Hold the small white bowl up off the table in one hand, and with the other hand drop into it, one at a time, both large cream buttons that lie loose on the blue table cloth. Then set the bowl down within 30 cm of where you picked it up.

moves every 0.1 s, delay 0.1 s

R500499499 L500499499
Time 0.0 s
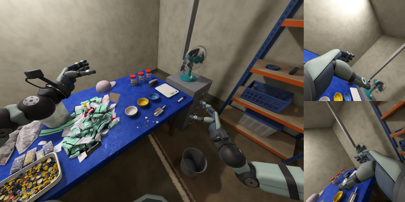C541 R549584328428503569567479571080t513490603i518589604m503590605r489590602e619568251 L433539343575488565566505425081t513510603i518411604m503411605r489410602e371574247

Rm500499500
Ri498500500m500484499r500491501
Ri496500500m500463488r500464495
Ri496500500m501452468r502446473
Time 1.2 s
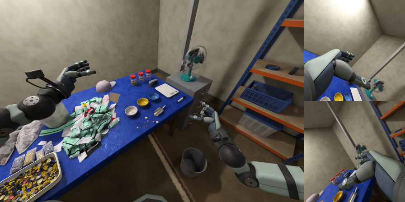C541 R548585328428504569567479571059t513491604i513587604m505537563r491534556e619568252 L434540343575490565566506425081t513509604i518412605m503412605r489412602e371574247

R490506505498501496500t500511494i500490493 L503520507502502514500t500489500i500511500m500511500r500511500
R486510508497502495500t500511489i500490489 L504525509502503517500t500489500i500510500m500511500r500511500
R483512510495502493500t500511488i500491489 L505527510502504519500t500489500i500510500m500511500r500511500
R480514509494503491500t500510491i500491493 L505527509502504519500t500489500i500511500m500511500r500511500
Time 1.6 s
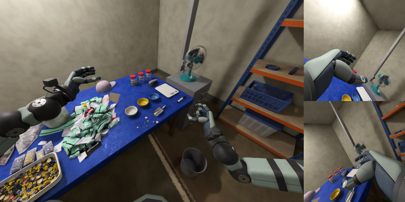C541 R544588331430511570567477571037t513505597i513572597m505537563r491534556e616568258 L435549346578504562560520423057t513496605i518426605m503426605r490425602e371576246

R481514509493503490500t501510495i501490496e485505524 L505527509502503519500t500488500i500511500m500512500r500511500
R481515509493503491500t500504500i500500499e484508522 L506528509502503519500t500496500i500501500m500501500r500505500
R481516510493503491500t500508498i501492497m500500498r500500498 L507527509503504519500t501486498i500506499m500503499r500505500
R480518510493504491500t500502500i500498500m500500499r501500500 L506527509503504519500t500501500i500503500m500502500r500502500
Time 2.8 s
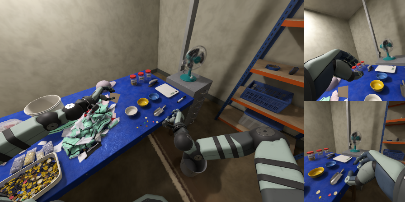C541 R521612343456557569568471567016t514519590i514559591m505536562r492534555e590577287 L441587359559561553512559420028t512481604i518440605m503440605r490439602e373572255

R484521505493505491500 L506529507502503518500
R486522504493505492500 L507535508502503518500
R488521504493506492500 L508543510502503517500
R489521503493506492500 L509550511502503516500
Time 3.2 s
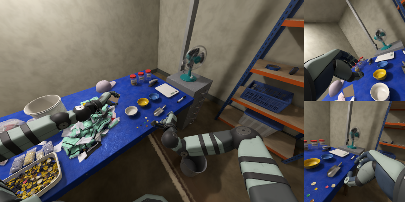C541 R516621346469569566569469565017t514518590i514560592m505536562r492534556e580584292 L443602362544573552491561421030t512482604i518440605m503440605r490439602e376570262

R490520501493506492500 L509553511502503515500
R491518500494505493500 L508551510502503515500
R493516500495504494500 L507546508502502514500
R495512499496503496500 L505535505501502511500
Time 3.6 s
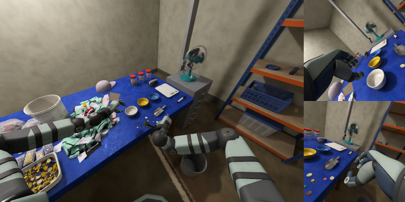C541 R512630347483577561571467562018t514518590i514560592m505536562r492534555e571590294 L446624367529580552474559424030t512482604i518440605m503440605r490439602e382570273

R498507499497502497500 L504522503501501507500e508507513
R499504498 L502511501
L501504499500500501500
hold
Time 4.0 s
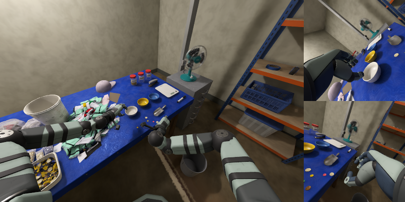C541 R510633347487580558571467562018t514518590i514560592m505536562r492534556e567593294 L447633369523582553468558425030t512482604i518440605m503440605r490439602e386573279

R501499499
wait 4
R501499498 L501498499
R502498498 L501497498
hold
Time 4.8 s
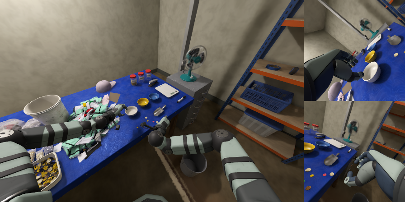C541 R510633347487580558571467562018t514518590i514560592m505536562r492534556e567593294 L447633369523582552468557424030t512482604i518440605m503440605r490439602e386573279

R501499498
hold
Lt501500500i500501500
R501501501500500501500 L501503501t501499500r500503500
R501504503499500502500 L502508503t501491499i500505499m500502500
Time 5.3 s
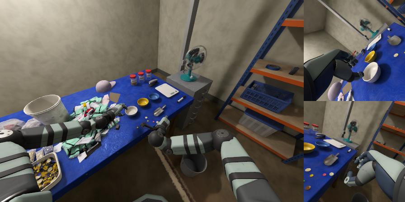C541 R511633346487580558571467562018t514518590i514560592m505536562r492534555e567593294 L447632368523582552468557424030t512482604i518440605m503440605r490439602e386573279

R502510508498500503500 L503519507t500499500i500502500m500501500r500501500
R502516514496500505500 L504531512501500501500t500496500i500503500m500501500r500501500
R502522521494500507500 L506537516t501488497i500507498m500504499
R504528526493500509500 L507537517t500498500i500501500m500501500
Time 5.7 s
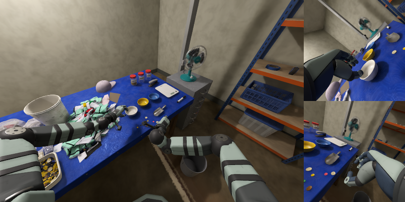C541 R510637350483581556572472563018t514518590i514560592m505536562r492534555e567601291 L447640372522582553468557425024t513478604i518443605m503441605r490441602e390576285

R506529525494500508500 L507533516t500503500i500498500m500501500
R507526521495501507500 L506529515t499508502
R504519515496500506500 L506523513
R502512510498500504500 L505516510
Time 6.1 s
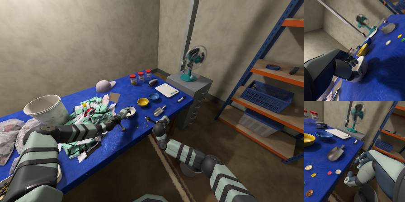C541 R512648360474584547575487565018t514518590i514560592m505536562r492534555e560624279 L450655379522582553468557425021t513477604i518443605m503443605r490442602e399585293

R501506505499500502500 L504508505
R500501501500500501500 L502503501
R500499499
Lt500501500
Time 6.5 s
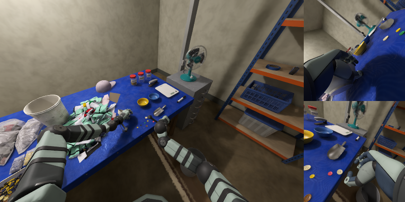C541 R512652363471585545575491565018t514518590i514560592m505536562r492534555e557628276 L451659382522582553468558425023t513478605i518443605m503443605r490442602e403589295

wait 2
L500499499t500502500i500499500
L498495496500499500500t500505500i500497500m500497500r500497500
L494489492500497500500t500506500
L487479485500493499500t500504500e479488486
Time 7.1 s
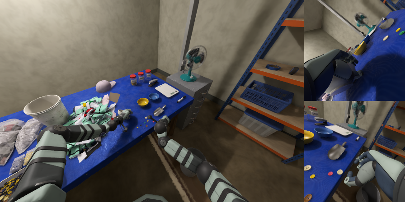C541 R512652363471585545575491565018t514518590i514560592m505536562r492534555e557628275 L451659382522582553468557425025t513479604i518442605m503442605r490442602e403588295

L482472478500491499500t500501500
L477471473500489500500t500499500
L477476472500489500500
L482484479500491500500
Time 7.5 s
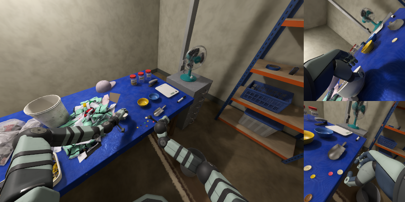C541 R512652363471585545575491565018t514518590i514560592m505536562r492534555e557628276 L443649374516582555478558421031t513483604i518440605m503440605r490439602e393582287

L489490486500495500500
L496496493500498500500
hold
hold
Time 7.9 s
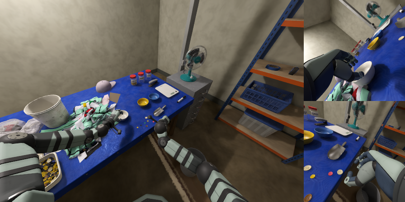C541 R512652363471585545575491565018t514518590i514560592m505536562r492534555e557628276 L438645368511582557485558420030t513482604i518440605m503440605r490439602e387579281

hold
hold
L498501496t500497500i500502500m500503500r500503500
L496506492t500495499i500501500m500501500
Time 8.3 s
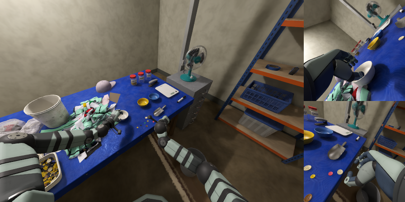C541 R512652363471585545575491565018t514518590i514560592m505536562r492534555e557628275 L438645368511582557485558420030t513482604i518440605m503440605r490439602e387580281

L495514489t501486497i500506499m500503499
L495521489500499501500t500499500i500501500m500501500
L497525496t500495499i500503500m500502500
L500525503500500500500t501489497i500507499m500505499
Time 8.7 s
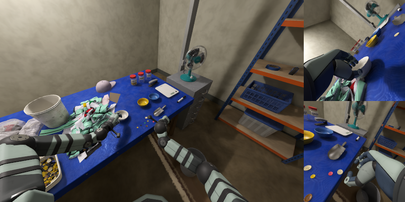C541 R512652363471585545575491565018t514518590i514560592m505536562r492534555e557628276 L435651364510582556485557419018t513473603i518444604m503442604r490442602e387582281

L502519507t500504501i500499501m500500501
L502512506t499507502m500499501
L501505503
hold
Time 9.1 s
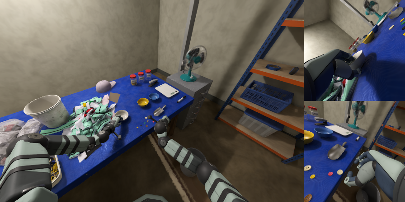C541 R512652363471585545575491565018t514518590i514560592m505536562r492534555e557628275 L435659366510582556485557419018t513474604i518444605m503444605r490442602e391586284

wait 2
Lt500503500
hold
Lt500504500
hold
L501499499500500501500
L501498501499500505500
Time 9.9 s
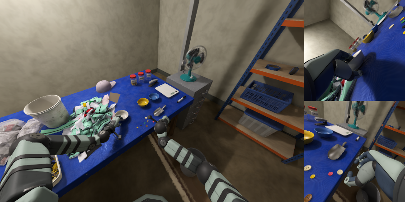C541 R512652363471585545575491565018t514518590i514560592m505536562r492534555e557628276 L435660367510582556485557419023t513478604i518442606m503443605r490442602e391587285

L502497502499500510500t499504501
L503496504499500512500e503496504
L503495504499500512500
L502496502499500508500t500499500
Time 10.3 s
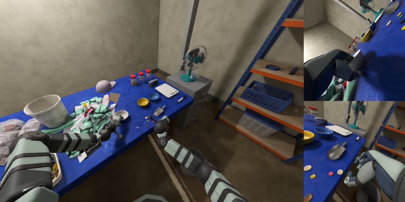C541 R512652363471585545575491565018t514518590i514560592m505536562r492534555e557628276 L435659368501583555479554419026t512481605i518442606m503443605r490442602e392585286

Lt500498500
Lt500497500
Lt500497500i500503500m500502500r500502500
L500499499t500494500i500506500m500506500r500505500
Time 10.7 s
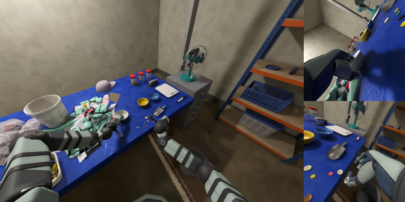C541 R512652363471585545575491565018t514518590i514560592m505536562r492534555e557628276 L436658369495584554475552418025t512480605i518442606m503443606r490442602e392584287

Lt500494500i500506500r500505500
Lt500494500i500507500m500506500r500505500
Lt500494500i500507500m500506500r500505500
Lt500494500i500507500m500506500r500505500
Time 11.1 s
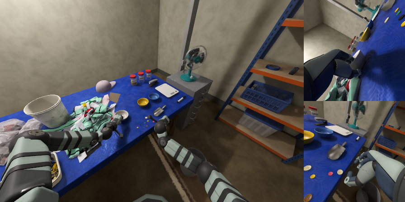C541 R512652363471585545575491565018t514518590i514560592m505536562r492534555e557628276 L435658369495584554475552418011t512473605i518450606m503449606r490448602e392584286

Lt500494499i500507499m500506499r500505500
Lt500494499i500506499m500506499r500505500
Lt501494498i500505498m500501499r500507500
Lt502486495i499509497m500502499r500508500
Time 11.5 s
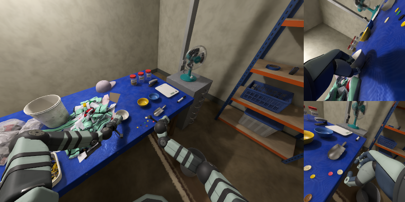C541 R512652363471585545575491565018t514518590i514560592m505536562r492534555e557628276 L435658369495584554475552418001t512469605i518455606m503456605r490454602e392584286

Lt503478490i499513494m500504497
Lt502477489i499514493r501504498
L501498499t502477490i498515493m500504498r501505497
L501494498500501499500
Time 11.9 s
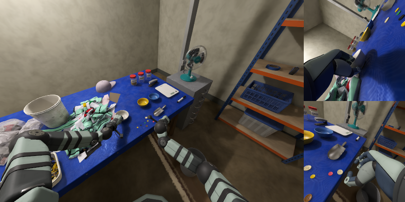C541 R512652363471585545575491565018t514518590i514560592m505536562r492534555e557628276 L435658369495584554475552418000t514469605i522457605m503458603r489457603e392584286

R500500499 L502487498500503498500i494512495m500501500r501505497
R498504502499500501500 L503477497500505497500t501476489
R495509506498500503500 L506470496500508496500
R491515511497500504500 L510472492500511495500
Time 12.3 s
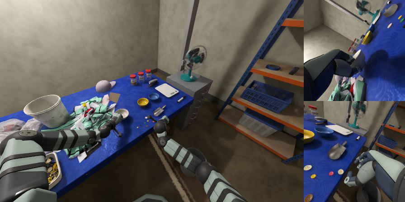C541 R511653364470585544575493565018t514518590i514560592m505536562r492534555e556628275 L436652368501584554473552419000t514468605i520456606m503458604r490457602e390581284

R489520513496500505500 L514478490500513494500t500477490i496515493m501502499r500503498
R491521510497500504500 L518486489500515492500
R495518505 L519492489500515492500
R499514501 L516496491500512494500
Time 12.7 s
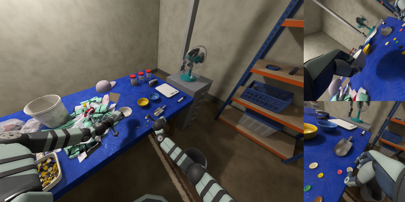C541 R507662369466585540576500565018t514518590i514560592m505536562r492534555e547630274 L443644364520583552463556425000t514469605i521457606m504458604r489456602e386577280

R501511499 L512497493500508496500
R501506498
R501502499
Ri500501500
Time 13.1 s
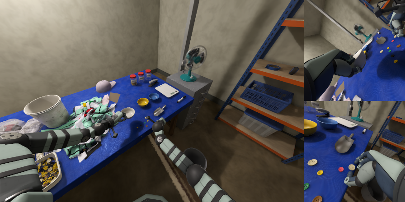C541 R507665369465585541576500565017t514518590i514560591m505536562r492534555e546631273 L447643362528582550459557429000t514469605i521457606m504458604r489456602e386577280

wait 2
Rt499500501 L501499499
Rt500501501i500499501 Lr501505497
Rt500505501i500496501
Rt500505500
Ri501495500
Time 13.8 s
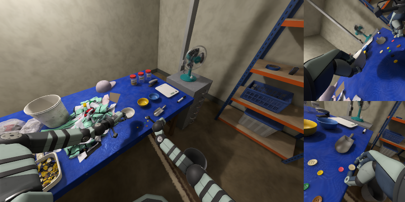C541 R507665369465585540576500565015t515520591i514558591m505536562r492534555e546630274 L447643363528582550459557429000t514469605i521457606m504458604r489457602e386577280

Ri501495500 Li495515493m500501500r501504498
Ri500495500
Rt499502500i500496500
Rt499503500i500496500
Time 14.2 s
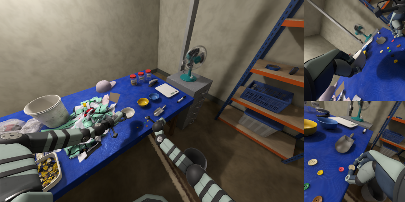C541 R507665369465585540576500565009t515523590i515553591m505536562r492534555e546630273 L447643362528582550459557429000t513469605i519457606m504458604r490456602e386577280

Rt500504500i501496500
Rt499500500i500499500
Rt500502499i501497499m500500499r500500499
Rt500503498i501497498m500500497r500500497
R501500498t500505498i501496498
R501497498m500500497
